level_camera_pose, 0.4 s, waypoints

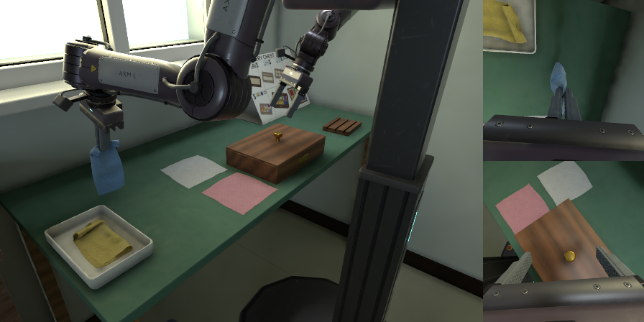R 123 298 962, -44 88 -15, -32 0 95, 110. L -347 315 721, -23 95 19, -73 -30 61, 4. Base. Camera 482, 0 45 89, 100 0 0
R531575491456588485468500595110 L413579430477595519427470561004 B500500500

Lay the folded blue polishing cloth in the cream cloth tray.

L418584436477595520427470561006
